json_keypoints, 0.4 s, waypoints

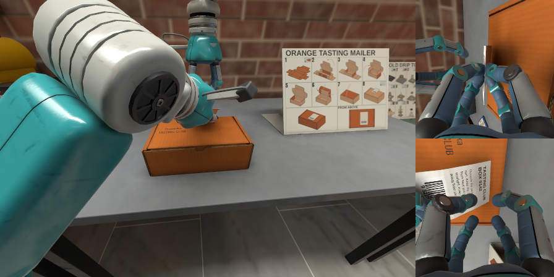R 540 10 941, 0 -1 -100, 78 -63 0, 30, tips 0 -22 123, 21 0 123, 0 22 123, -21 0 123. L 460 6 933, 85 -26 -45, -48 -73 -49, 1, tips 0 7 123, 6 0 123, 0 -7 121, -6 0 122. Base. Head 0 33. Camera 166 0 1045, 84 0 -54, 0 -100 0
{"right": {"points": [540.4, 10.8, 1061.5, 520.5, 25.7, 941.4, 559.6, -5.7, 941.5], "thumb": [0.0, -21.8, 123.2], "index": [21.4, 0.0, 123.0], "middle": [0.0, 21.8, 123.2], "ring": [-21.0, 0.0, 122.8]}, "left": {"points": [357.3, 37.5, 987.5, 454.5, -1.3, 927.8, 464.5, 13.7, 938.0], "thumb": [0.0, 6.8, 122.9], "index": [5.8, 0.0, 122.5], "middle": [0.0, -7.3, 121.5], "ring": [-6.1, 0.0, 122.5]}, "base": [0.0, 0.0, 0.000], "head": [0.001, 0.574]}

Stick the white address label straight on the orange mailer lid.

{"right": {"points": [535.7, 10.2, 1032.3, 516.0, 25.1, 912.2, 554.8, -6.1, 912.3], "thumb": [0.0, -21.3, 123.3], "index": [21.3, 0.0, 122.7], "middle": [0.0, 22.1, 122.8], "ring": [-21.3, 0.0, 122.9]}, "left": {"points": [348.6, 33.6, 955.6, 446.8, -4.8, 897.5, 456.3, 9.7, 907.4], "thumb": [0.0, -3.2, 116.7], "index": [-7.3, 0.0, 114.5], "middle": [0.0, 1.9, 116.4], "ring": [6.0, 0.0, 115.3]}, "base": [0.2, 0.0, 0.000], "head": [-0.001, 0.574]}
